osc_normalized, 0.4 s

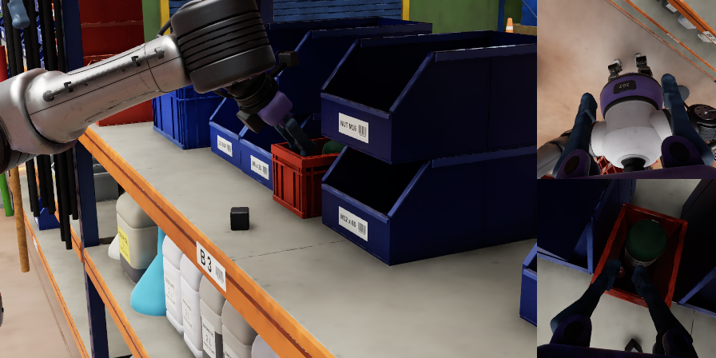R 472 -507 107, 60 -33 -73, -61 -78 -14, 20. L 305 -48 316, 0 0 -100, 0 -100 0, 100. Camera -739 -949 405, 89 37 -27, 38 -93 -2

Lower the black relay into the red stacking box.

[-0.010, 0.005, 0.211, -0.002, -0.004, 0.001, 0.29, 0.000, 0.000, 0.000, 0.000, 0.000, 0.000, -1.00]
